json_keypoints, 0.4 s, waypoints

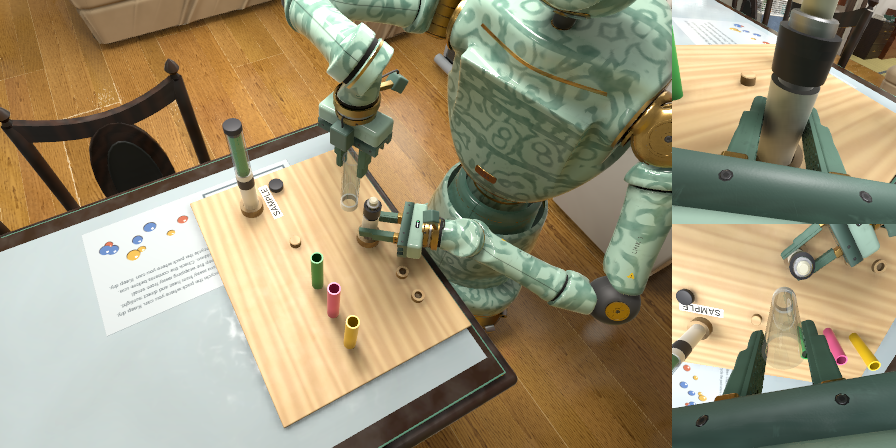R 525 -102 986, 0 1 -100, -18 98 1, 33. L 488 -79 784, 55 -82 -13, -83 -55 -1, 33. Base. Camera 891 237 1568, -38 -39 -84, -74 68 2
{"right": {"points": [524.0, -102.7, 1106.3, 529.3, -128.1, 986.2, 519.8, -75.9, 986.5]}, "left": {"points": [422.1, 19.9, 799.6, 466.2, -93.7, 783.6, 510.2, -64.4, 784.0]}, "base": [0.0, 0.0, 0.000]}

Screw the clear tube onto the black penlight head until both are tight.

{"right": {"points": [487.1, -72.9, 1125.9, 496.3, -95.3, 1005.8, 478.0, -49.8, 1005.9]}, "left": {"points": [422.2, 19.9, 799.2, 469.7, -91.4, 783.0, 506.9, -66.5, 783.4]}, "base": [0.1, -0.1, 0.000]}
